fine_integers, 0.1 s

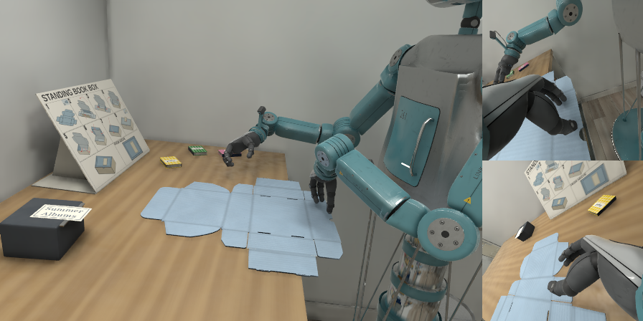R 535 -225 83, -2 97 -25, 91 -8 -40, 47, tips 15 16 124, 21 78 125, 4 78 125. L 297 -38 32, -22 -7 -97, -21 98 -2, 46, tips 15 -16 125, 21 -77 125, 5 -78 125. Base. Camera 574 856 439, -4 -95 -32, -100 1 8
53526,-22540,8340,-15810,-10449,-7786,4686,1526,1596,12400,2118,7783,12519,407,7781,12502,29666,-3771,3203,2985,-29021,703,4611,1474,-1640,12461,2085,-7747,12525,456,-7754,12481,0,0,0

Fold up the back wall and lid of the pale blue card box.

53707,-21929,7146,-15642,-10182,-7913,4698,1542,1581,12400,2116,7760,12490,408,7805,12492,29456,-4143,1955,2782,-28971,748,4659,1477,-1604,12464,2081,-7767,12527,454,-7774,12486,8,1,1
